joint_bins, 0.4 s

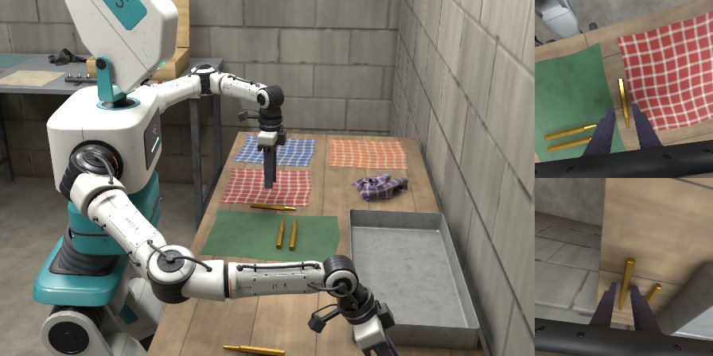R joints 63 47 -55 56 65 -61 4, 684 -461 18, 50 -1 -87, 2 100 0, 28. L joints 91 60 -88 111 91 -92 39, 426 283 92, 0 0 -100, 21 98 0, 34. Torso joints 330. Base. Camera 432 -1441 876, -1 91 -41, 100 1 0

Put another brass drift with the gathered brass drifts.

128 128 128 128 127 128 129 4 128 128 128 128 128 128 128 68 128 128 128 128
